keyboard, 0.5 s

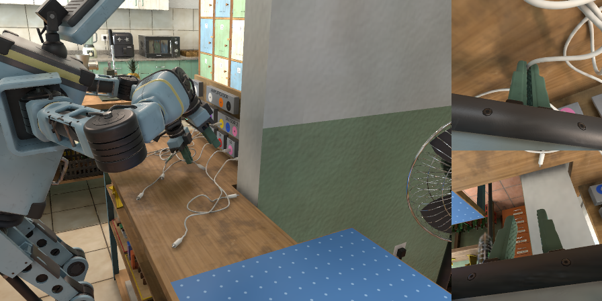R -26 333 980, 51 82 26, -44 0 90, 28. L -129 530 1315, 36 92 13, 26 -24 94, 3. Base. Camera 568, 1 35 94, 100 -3 0

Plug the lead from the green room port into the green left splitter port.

L> a2 f16 s63 k14 q7 l4 x3
